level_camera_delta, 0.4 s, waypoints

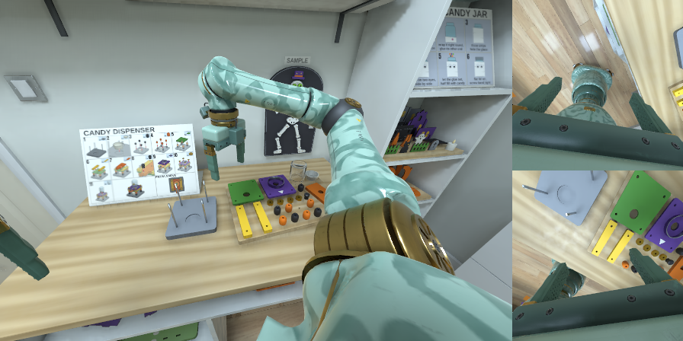R -75 240 409, 0 100 0, 53 0 85, 99. L -279 194 54, 0 100 0, 51 0 86, 110. Base. Head -60 32. Camera 479, 0 53 85, 100 0 0

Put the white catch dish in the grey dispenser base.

R545510538501531502471 L501500500 B500500500
